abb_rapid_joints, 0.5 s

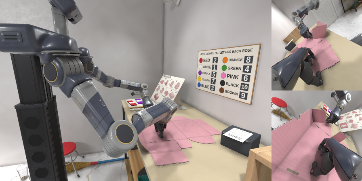R joints 34 48 -72 75 75 -70 -57, 489 -57 -1, 1 0 -100, 8 100 0, 30, tips 16 16 107, 16 77 108, 6 44 74, -10 40 66, -21 39 60. L joints 51 63 -89 54 117 -77 -99, 503 235 3, 0 -20 -98, 2 98 -20, 31, tips 15 -15 107, 16 -78 107, 6 -44 74, -10 -40 66, -21 -39 59. Torso joints 567. Base. Camera 229 -733 414, 19 96 -21, 98 -20 -2
T_ROB_R: MoveAbsJ [33.8,47.7,-72.4,74.7,75.0,-70.0,-57.4], vmax, fine, tool0;
T_ROB_R: g_MoveTo 29.5;
T_ROB_R: Set_thumb [15.7,16.0,106.9];
T_ROB_R: Set_index [16.0,77.3,107.5];
T_ROB_R: Set_middle [6.2,43.7,74.3];
T_ROB_R: Set_ring [-9.7,40.2,66.3];
T_ROB_R: Set_little [-21.2,39.3,59.9];
T_ROB_L: MoveAbsJ [51.5,63.4,-89.4,54.2,117.4,-76.9,-98.6], vmax, fine, tool0;
T_ROB_L: g_MoveTo 30.7;
T_ROB_L: Set_thumb [15.5,-14.9,107.2];
T_ROB_L: Set_index [16.1,-77.5,107.3];
T_ROB_L: Set_middle [6.1,-43.8,74.2];
T_ROB_L: Set_ring [-9.8,-40.2,65.8];
T_ROB_L: Set_little [-20.8,-39.1,59.4];
Set_torso [566.8];
Set_base [0.0,0.0,0.0];

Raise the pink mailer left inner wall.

T_ROB_R: MoveAbsJ [33.6,47.0,-72.9,73.3,74.5,-69.4,-58.2], vmax, fine, tool0;
T_ROB_R: g_MoveTo 36.0;
T_ROB_R: Set_thumb [17.6,12.3,107.9];
T_ROB_R: Set_index [13.9,85.3,110.6];
T_ROB_R: Set_middle [6.3,43.7,74.4];
T_ROB_R: Set_little [-20.8,39.2,59.5];
T_ROB_L: MoveAbsJ [50.5,68.8,-94.9,62.8,110.9,-70.6,-86.8], vmax, fine, tool0;
T_ROB_L: g_MoveTo 28.7;
T_ROB_L: Set_thumb [16.5,-16.7,106.3];
T_ROB_L: Set_index [16.1,-77.6,107.3];
T_ROB_L: Set_middle [6.1,-43.7,73.5];
T_ROB_L: Set_ring [-9.7,-40.5,66.4];
T_ROB_L: Set_little [-21.1,-39.1,59.5];
Set_base [0.0,-0.1,0.0];
